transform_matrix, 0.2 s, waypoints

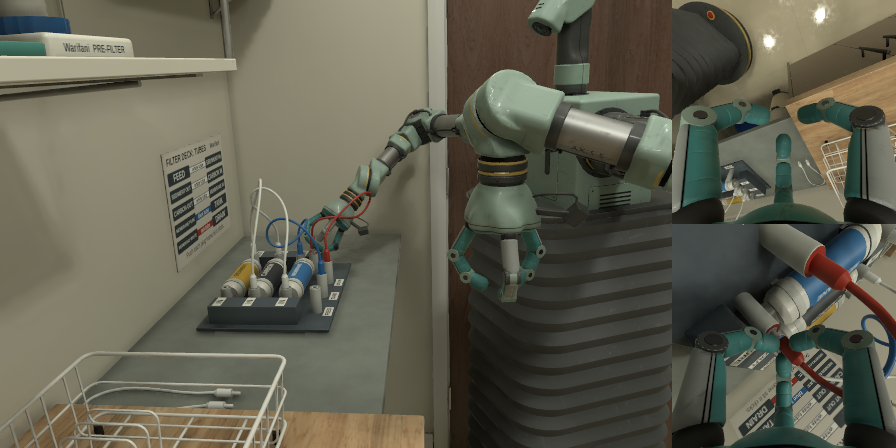R 492 -414 92, 75 19 -64, 62 17 77, 13, tips 0 -14 131, 14 7 131, -12 7 130. L 405 384 253, -1 -1 -100, 31 95 -1, 32, tips 0 24 133, 21 -13 132, -21 -13 133. Base. Camera 777 1004 552, -23 -93 -27, -96 26 -6
right matrix: -0.254 0.615 0.746 0.492 0.967 0.174 0.186 -0.414 -0.016 0.769 -0.639 0.092; gripper: 0.013; thumb: 0.000 -0.014 0.131; index: 0.014 0.007 0.131; middle: -0.012 0.007 0.130
left matrix: -0.950 0.313 -0.006 0.405 0.313 0.950 -0.007 0.384 0.004 -0.009 -1.000 0.253; gripper: 0.032; thumb: 0.000 0.024 0.133; index: 0.021 -0.013 0.132; middle: -0.021 -0.013 0.133
base: 0.000 0.000 0.000

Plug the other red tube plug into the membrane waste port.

right matrix: -0.253 0.616 0.746 0.493 0.967 0.173 0.185 -0.414 -0.015 0.769 -0.639 0.089; gripper: 0.000; thumb: 0.000 -0.009 0.128; index: -0.002 0.000 0.119; middle: 0.000 0.005 0.123
left matrix: -0.950 0.313 -0.007 0.404 0.313 0.950 -0.007 0.384 0.004 -0.009 -1.000 0.253; index: 0.021 -0.012 0.132; middle: -0.021 -0.012 0.133
